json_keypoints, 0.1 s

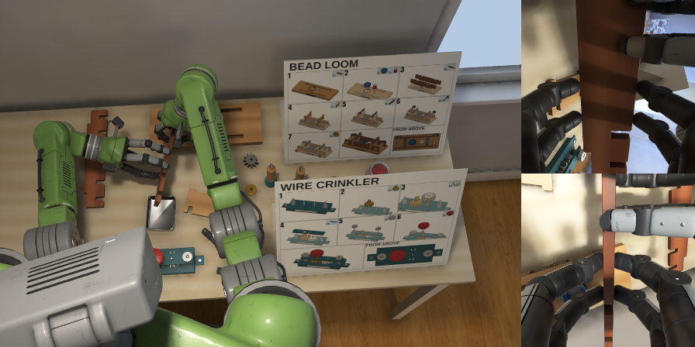R 581 93 147, -1 33 -95, 0 95 33, 3, tips 19 -8 146, 18 10 146, -18 9 146, -18 -9 145. L 505 109 130, 0 -94 -34, 0 -34 94, 53, tips 18 34 146, 18 -35 147, -18 -35 146, -18 34 146. Base. Camera -25 -194 1469, 37 4 -93, 12 -99 0
{"right": {"points": [581.4, 53.5, 260.8, 580.7, 81.8, 143.7, 580.6, 103.4, 151.1], "thumb": [19.0, -8.4, 146.0], "index": [18.4, 10.4, 145.8], "middle": [-18.4, 9.5, 146.0], "ring": [-18.4, -9.5, 145.3]}, "left": {"points": [505.3, 222.2, 170.6, 505.5, 97.0, 164.3, 505.2, 121.4, 96.1], "thumb": [18.4, 33.8, 146.4], "index": [18.4, -34.7, 146.9], "middle": [-18.4, -34.8, 146.4], "ring": [-18.4, 33.7, 146.3]}, "base": [0.0, 0.0, 0.000]}

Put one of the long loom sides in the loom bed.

{"right": {"points": [581.6, 53.4, 261.1, 580.7, 83.1, 144.4, 580.6, 102.0, 151.0], "thumb": [18.8, 25.4, 123.4], "index": [18.4, -33.9, 112.6], "middle": [-18.4, -35.5, 111.0], "ring": [-18.4, 32.6, 113.3]}, "left": {"points": [505.3, 221.9, 170.7, 505.6, 94.5, 170.6, 505.2, 123.4, 89.8], "thumb": [18.4, 42.8, 146.4], "index": [18.4, -42.8, 146.9], "middle": [-18.4, -42.8, 146.4], "ring": [-18.4, 41.7, 146.3]}, "base": [-0.1, -0.2, 0.000]}
